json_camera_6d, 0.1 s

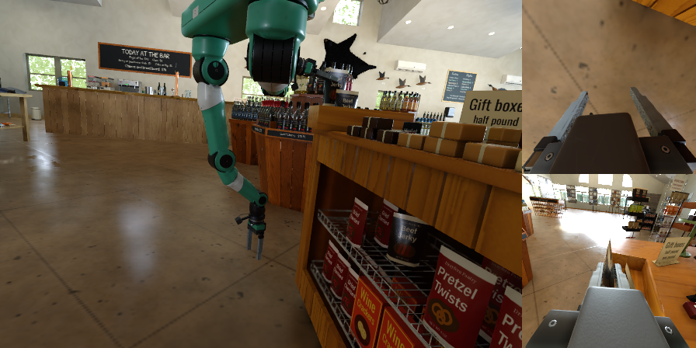R 297 -389 1159, 94 23 26, 21 23 -95, 19. L -31 335 1215, -9 97 22, 49 23 -84, 80. Base. Camera 896, 9 -97 -22
{"right": {"position": [0.297, -0.389, 1.159], "rotation": [0.283, -0.944, -0.169, 0.207, 0.232, -0.951], "gripper": 0.019}, "left": {"position": [-0.031, 0.335, 1.215], "rotation": [0.867, -0.036, 0.498, 0.491, 0.232, -0.839], "gripper": 0.080}, "base": [0.000, 0.000, 0.000]}

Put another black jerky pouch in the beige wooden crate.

{"right": {"position": [0.296, -0.346, 1.169], "rotation": [0.283, -0.944, -0.168, 0.209, 0.232, -0.950], "gripper": 0.017}, "left": {"position": [-0.032, 0.335, 1.216], "rotation": [0.867, -0.035, 0.498, 0.491, 0.232, -0.839], "gripper": 0.080}, "base": [0.000, 0.000, 0.000]}
